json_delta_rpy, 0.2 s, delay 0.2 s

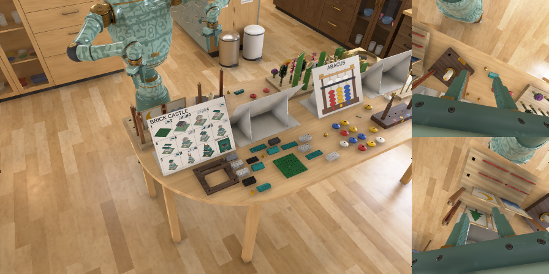R 444 -265 323, 0 1 -100, -44 90 1, 45. L 373 277 330, -1 1 -100, 1 100 1, 50. Base. Camera 1720 -810 1209, -58 44 -69, 62 79 -2

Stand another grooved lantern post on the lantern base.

{"right": {"position": {"x": 22.7, "y": -28.0, "z": -6.4}, "rotation": {"roll": -0.3, "pitch": 0.3, "yaw": 13.3}}}
